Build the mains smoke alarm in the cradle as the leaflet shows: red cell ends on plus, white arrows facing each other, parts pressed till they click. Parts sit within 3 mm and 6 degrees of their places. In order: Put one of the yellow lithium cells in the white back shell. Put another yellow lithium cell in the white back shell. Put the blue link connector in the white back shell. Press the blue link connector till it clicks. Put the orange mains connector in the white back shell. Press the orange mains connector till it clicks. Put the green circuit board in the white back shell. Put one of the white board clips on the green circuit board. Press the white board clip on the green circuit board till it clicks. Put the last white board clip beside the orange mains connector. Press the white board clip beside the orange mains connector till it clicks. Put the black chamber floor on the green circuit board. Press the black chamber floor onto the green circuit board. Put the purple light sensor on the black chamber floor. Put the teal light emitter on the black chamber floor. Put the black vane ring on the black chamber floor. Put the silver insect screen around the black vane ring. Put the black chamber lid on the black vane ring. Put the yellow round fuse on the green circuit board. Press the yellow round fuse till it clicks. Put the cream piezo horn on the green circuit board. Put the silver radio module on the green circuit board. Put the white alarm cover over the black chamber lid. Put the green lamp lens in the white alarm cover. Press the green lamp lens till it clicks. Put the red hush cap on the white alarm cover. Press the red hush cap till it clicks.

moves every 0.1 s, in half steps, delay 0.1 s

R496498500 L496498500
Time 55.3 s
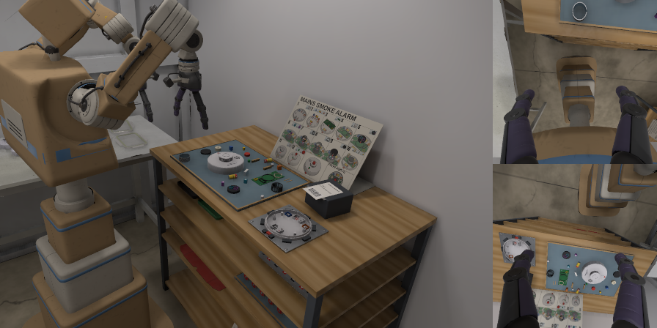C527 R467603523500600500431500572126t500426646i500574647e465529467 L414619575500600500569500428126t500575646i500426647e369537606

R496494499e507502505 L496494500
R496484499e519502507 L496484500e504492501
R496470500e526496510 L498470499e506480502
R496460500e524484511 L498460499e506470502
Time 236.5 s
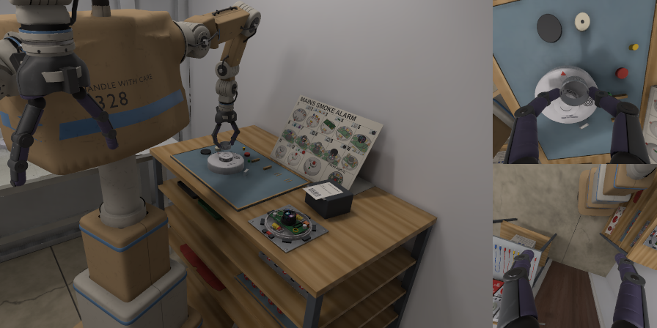C527 R443565373500600500556500583126t500426646i500574647e391496360 L496658597500600501588500548041t500528646i500471646e506533589

L559494394500498500500
L557494393500496500500
L558494392
L557496389500496500500
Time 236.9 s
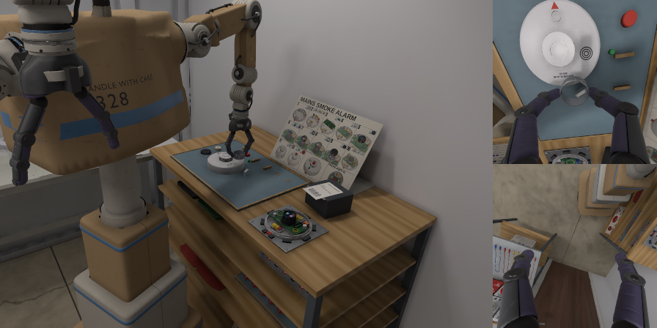C527 R443565373500600500556500583126t500426646i500574647e391496359 L508658577500600500586500550041t500528646i500471646e506532589

L554496390
L555494388500496500500
L553494389
L551496389500496500500
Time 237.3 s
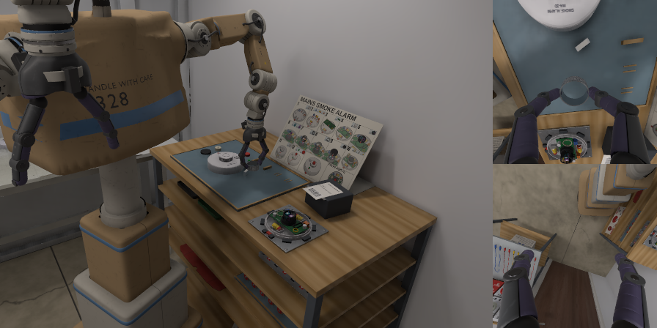C527 R443565373500600500556500583126t500426646i500574647e391496359 L523657550500600499585500553041t500528646i500471646e512550586

L548496390e544602440
L547496387502498501500e552592419
L547494383502498501500e559572400
L542496383502496501500e563542391
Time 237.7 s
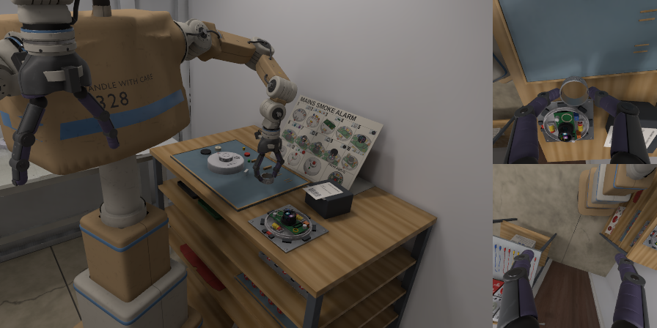C527 R443565373500600500556500583126t500426646i500574647e391496359 L534657526500600499583501555041t500528646i500471646e523568570

L541498385e560514386
L539502384501496498500e555496384
L535508396e543488388
L526516424501498498500e526492416
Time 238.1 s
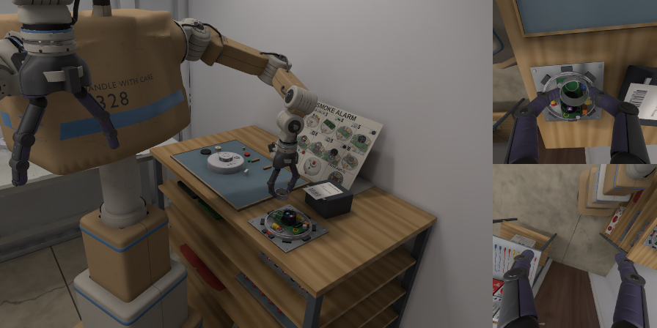C527 R443565373500600500556500583126t500426646i500574647e390496359 L544658501499600499582501557041t500528646i500471646e535569546

L514524458e510504446
L505518482
hold
hold
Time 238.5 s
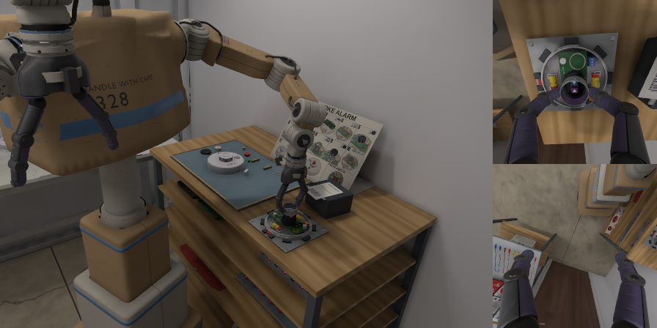C527 R443565373500600500556500583126t500426646i500574647e390496359 L547662492500600500582500558041t500528646i500471646e536570539

hold
hold
hold
hold
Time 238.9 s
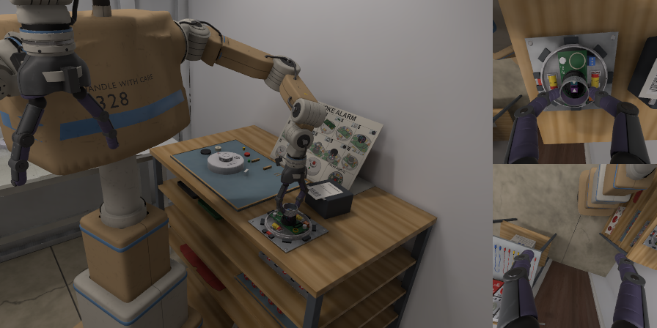C527 R443565373500600500556500583126t500426646i500574647e390496359 L547662492500600500582500558041t500528646i500471646e536570539

L497498503
hold
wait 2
L500498500
L501502498
